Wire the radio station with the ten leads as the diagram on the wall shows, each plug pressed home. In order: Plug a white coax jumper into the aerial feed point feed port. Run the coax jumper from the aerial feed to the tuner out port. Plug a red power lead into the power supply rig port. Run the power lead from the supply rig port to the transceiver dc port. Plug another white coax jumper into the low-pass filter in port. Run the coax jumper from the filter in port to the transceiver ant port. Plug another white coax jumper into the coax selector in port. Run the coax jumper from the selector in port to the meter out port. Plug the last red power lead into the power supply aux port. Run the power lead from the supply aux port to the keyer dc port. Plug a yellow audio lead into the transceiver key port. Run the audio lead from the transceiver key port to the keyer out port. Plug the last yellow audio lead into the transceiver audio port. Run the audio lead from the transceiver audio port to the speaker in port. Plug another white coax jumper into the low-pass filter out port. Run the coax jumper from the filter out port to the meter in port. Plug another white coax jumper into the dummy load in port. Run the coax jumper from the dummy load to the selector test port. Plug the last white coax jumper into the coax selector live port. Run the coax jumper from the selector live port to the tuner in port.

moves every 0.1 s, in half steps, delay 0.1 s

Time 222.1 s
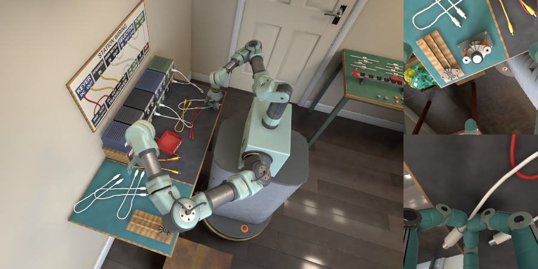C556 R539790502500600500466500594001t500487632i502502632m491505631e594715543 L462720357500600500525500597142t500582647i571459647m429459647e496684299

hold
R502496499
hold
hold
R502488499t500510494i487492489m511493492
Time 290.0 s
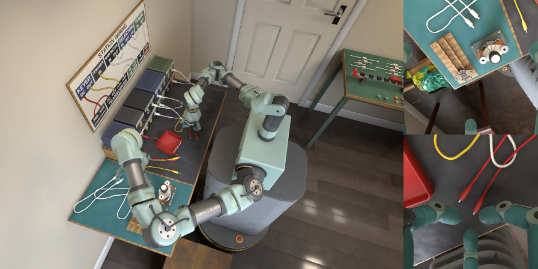C556 R503774450500600500599500511024t500480632i517510633m483510632e539724510 L453720349500600500531500595142t500582647i571459647m429459647e483683289

hold
hold
hold
R503510501
R504524500
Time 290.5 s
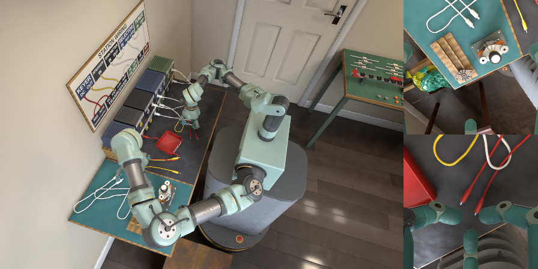C556 R503773450500600500600500510024t500480632i517510633m483510632e539724510 L453720349500600500531500595142t500582647i571459647m429459647e483683289

R504550500502500499500
R504570500
R502582499
R504582498
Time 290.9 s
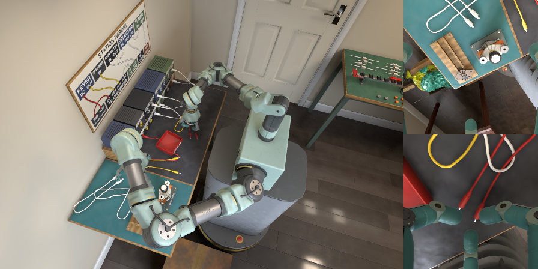C556 R503784451500600501600500510024t500480632i517510633m483510632e540732509 L453720349500600500531500595142t500582647i571459647m429459647e483683289

R504568498
R504554500
R503538501e509544496
R502530499e508538498
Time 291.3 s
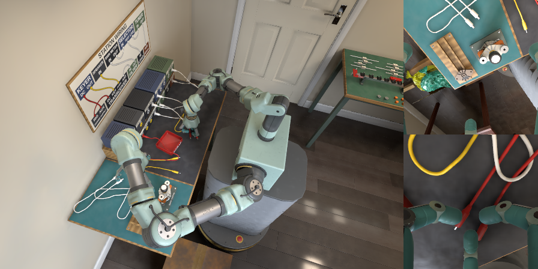C556 R504794451500600501600500510024t500480632i517510633m483510632e543741508 L453720349500600500531500595142t500582647i571459647m429459647e483683289

R502522499
R500512500
hold
R502502499
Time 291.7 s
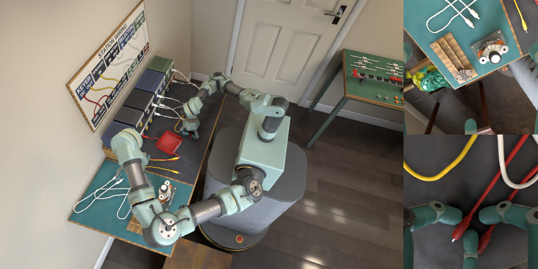C556 R503798451500600501600500510023t500480632i517510633m483510632e543744508 L453720349500600500531500595142t500582647i571459647m429459647e483684289

hold
hold
Ri501501500
Rt500504500i497498500m503498500
Rt500505500i496498500m504498500
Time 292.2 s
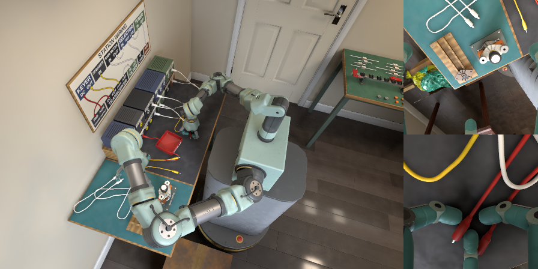C556 R503798451500600501600500510023t500480632i517510632m483510632e543745508 L453720349500600500531500595142t500582647i571459647m429459647e483684289

hold
Rt500504501i496498501m504498501
Rt500499501i496498501m503498501
Ri496498500m504497500
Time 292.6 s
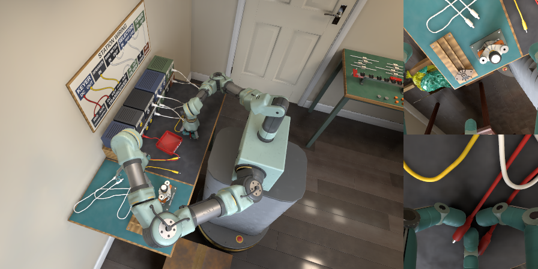C556 R503798450500600501600500510013t500485633i512507633m487508633e543744508 L453720349500600500531500595142t500582647i571459647m429459647e483684289

R503502501500502500500i495497500m499500500
Ri495497500
R503500501t500499500
Rt500501499i499499499m502498499
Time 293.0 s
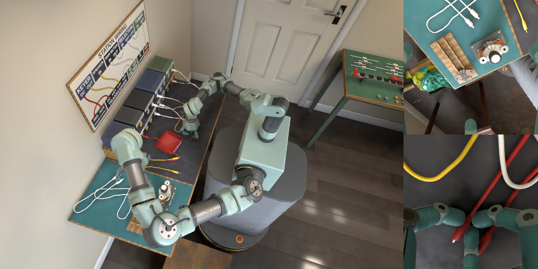C556 R503798451500600501600500509010t500484632i508505633m487508632e543744508 L453720349500600500531500595142t500582647i571459647m429459647e483684289

Rt500504498i498499497m505497497
Rt500506497i496498495m508495495
Ri495497496m506496496
R502492499t500505498m505496497
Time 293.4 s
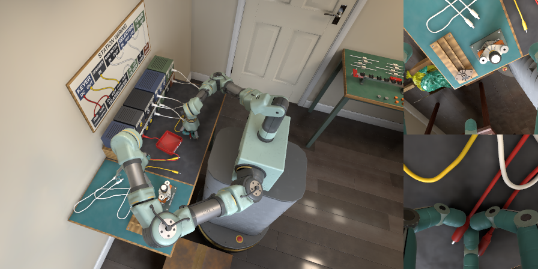C556 R503798451500600501600500509005t500486631i506504630m491506630e543745508 L453720349500600500531500595142t500582647i571459647m429459647e483684289

R503486501
R503474501i496497497
R503464501m505496497
R502454499
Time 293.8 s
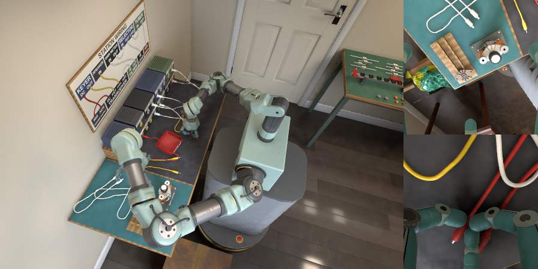C556 R504796451500600501600500509004t500486632i505504630m492506631e543742508 L453720349500600500531500595142t500582647i571459647m429459647e483684289

R502452499
R500464500
hold
hold
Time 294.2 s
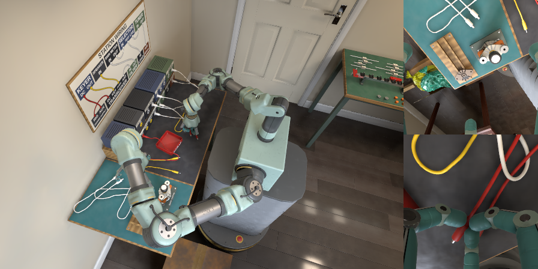C556 R503789450500600501600500509004t500486632i505504631m492506631e541737509 L453720349500600500531500595142t500582647i571459647m429459647e483684289

R503496501
hold
hold
R502488499
R502478499
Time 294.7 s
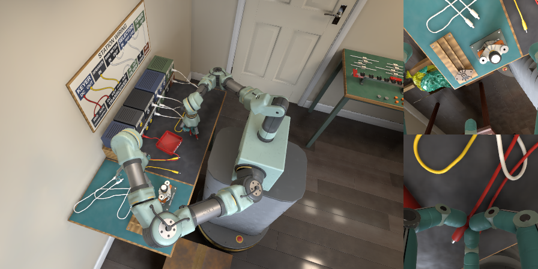C556 R503789451500600501600500509004t500486632i505504631m492506631e541736509 L453720349500600500531500595142t500582647i571459647m429459647e483684289

R502460499498502501500
R503442496501508502500
R501424493503520505500
R500412487504536507500
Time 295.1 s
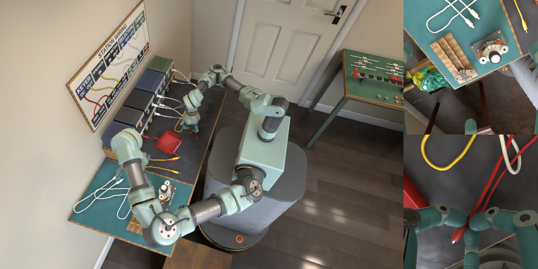C556 R503780450499600501600501504004t500486632i505504631m492506631e540729510 L453720349500600500531500595142t500582647i571459647m429459647e483684289

R498408479505554511500
R497408472507570514500
R497410466507582519500
R498414465504590522500e471388463
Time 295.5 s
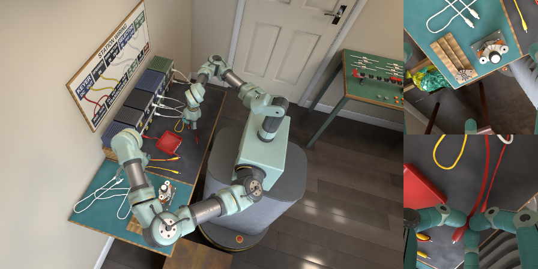C556 R502763445491599507592511462004t500486632i505504631m492506631e535710507 L453720349500600500531500595142t500582647i571459647m429459647e483684289

R498416463501594524500e478388460
R498416463499594525500e483384452
R498416463496594529500e491378446
R498416463495594531500e499378443
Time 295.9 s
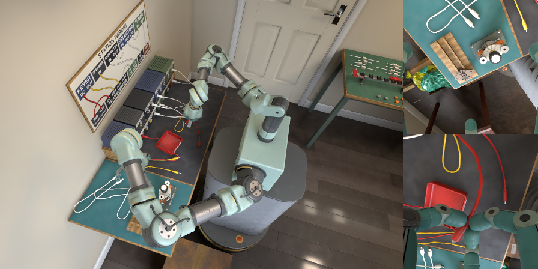C556 R501751440482597514561522424004t500486632i505504631m492506631e532690499 L453720349500600500531500595142t500582647i571459647m429459647e483684289

R498416463494594532500e506382439
R497416466490592534500
R498414468489588537500
R500412473487584537500
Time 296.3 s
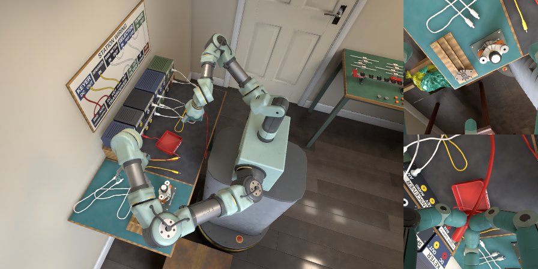C556 R500735433471593523501524403004t500486632i505504631m492506631e534669488 L453720349500600500531500595142t500582647i571459647m429459647e483684289

R504404485489576541500
R509394500492566542500
R515382522497554544500
R521370539502542544500
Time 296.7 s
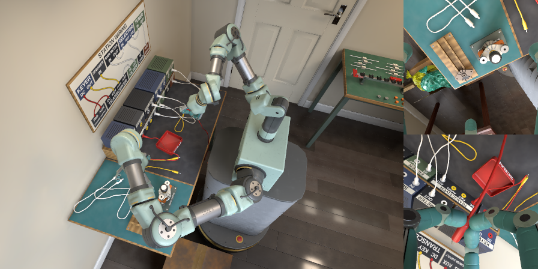C556 R500719433461587531464516408004t500486632i505504631m492506631e547650479 L453720348500600500531500595142t500582647i571459647m429459647e483684289

R525362555506534544500i496497498m504496498e615440503
R528358562508528543500t500504498m503497498e616456510
R526360563510524542500t500505498i496497497m504496497
R523364560509520540500t500506497i495496496m505496496
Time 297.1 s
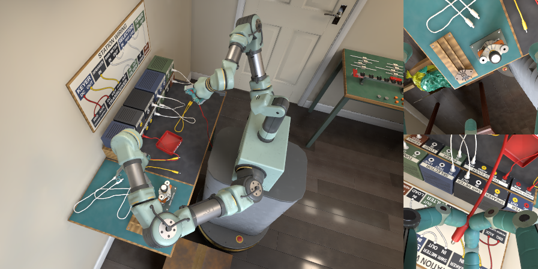C556 R504695443447574542444507417004t500486632i505504631m492506631e567641480 L453720349500600500531500595142t500582647i571459647m429459647e483684289

R517370552509516536500
R509378545508512530500i494496496e546500517
R499390534507508523500e519504515
R491400527506504517500e503504510
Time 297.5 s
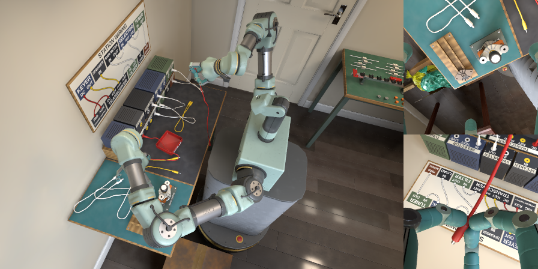C556 R505672452437560550437499422004t500486632i505504632m492506631e579640482 L453720349500600500531500595142t500582647i571459647m429459647e483684289

R485410523506502513500
R481416520507500510500
R479430521506500508500
R474446524505500506500
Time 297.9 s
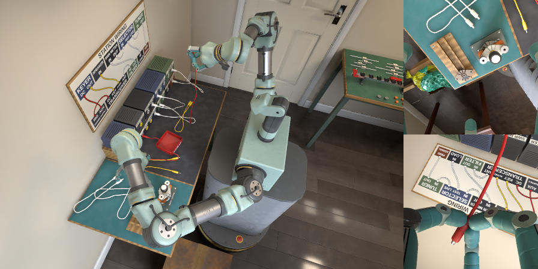C556 R501658456434555552437498422004t500486632i505504632m492506631e579639482 L453720349500600500531500595142t500582647i571459647m429459647e483684289

R468464529
R462480532
R461490535
R463496534t500505497i496497496m505496497
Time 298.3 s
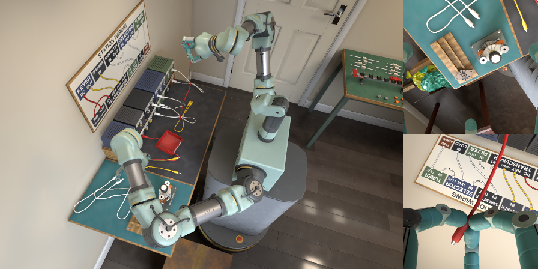C556 R494655461434554553437498422004t500486632i505504632m492506631e575641484 L452720349500600500531500595142t500582647i571459647m429459647e483684289

R468496529t500504498i497497497m503497498
R474498524
R482496518501500502500
R488498512
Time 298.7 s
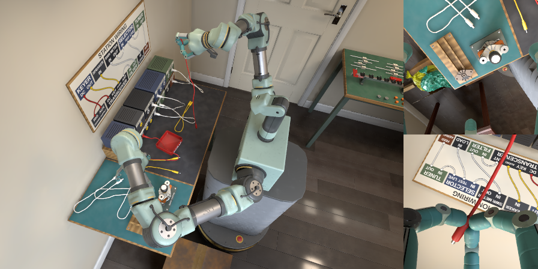C556 R490655465434553553437498422004t500486633i505504632m492506632e571644486 L453720349500600500531500595142t500582647i571459647m429459647e483684289

hold
hold
hold
hold
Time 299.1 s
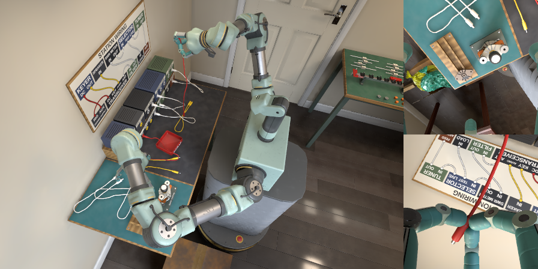C556 R489655466434553553437498422004t500486633i505504632m492506632e570644487 L453720349500600500531500595142t500582647i571459647m429459647e483684289

hold
hold
B500500506
B500500519
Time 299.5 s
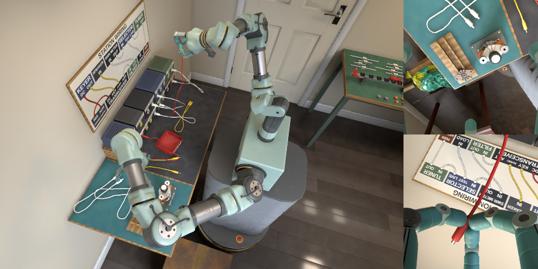C556 R488655465433553552437498422004t500486633i505504632m492506632e570644487 L453720348500600500531500595142t500582647i571459647m429459647e483684289

B500500537
B501500552
B501500562
B501500567
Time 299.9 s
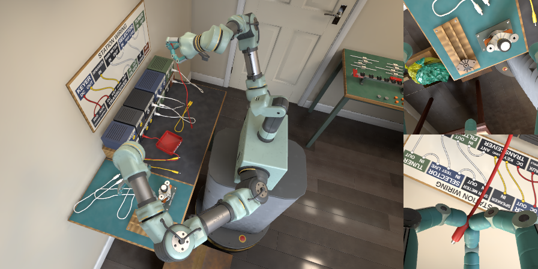C556 R475655449426553541451498413004t500486633i505504632m492506632e555644484 L459720327500600500515500599142t500582647i571459647m429459647e497684276

B500500568
B500499563
B500499552
B501500537
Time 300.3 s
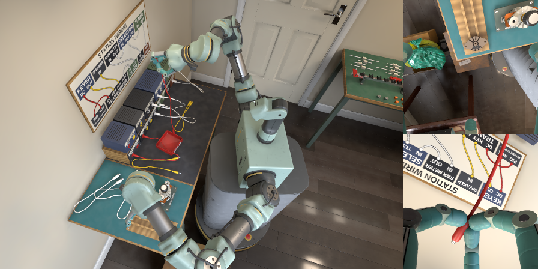C556 R466655429420553528466498406004t500486633i505504632m492506632e537644477 L470720307500600500498500600142t500582647i571459647m429459647e517684262

B501500520
hold
hold
hold
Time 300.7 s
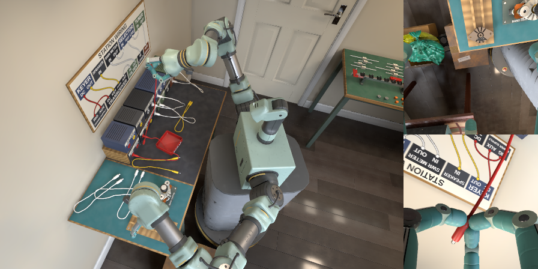C556 R464655427419553526468498405004t500486633i505504632m492506632e533644475 L471721305500600500495500600142t500582647i571459647m429459647e521684260

hold
hold
hold
hold
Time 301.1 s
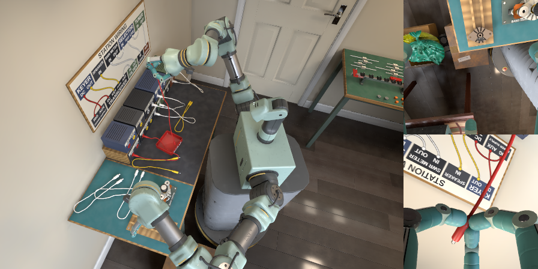C556 R464655427419553526468498405004t500486633i505504632m492506632e533644476 L472720305500600500496500600142t500582647i571459647m429459647e521684260

hold
hold
hold
hold
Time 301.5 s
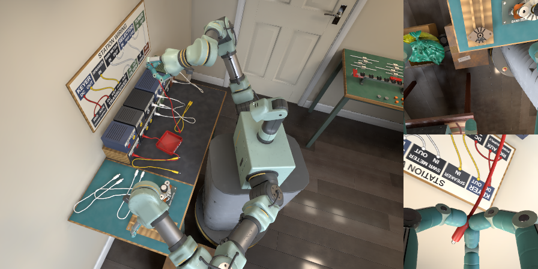C556 R464655427419553526468498405004t500486633i505504632m492506632e533644476 L472720305500600500496500600142t500582647i571459647m429459647e521684260

hold
hold
hold
hold
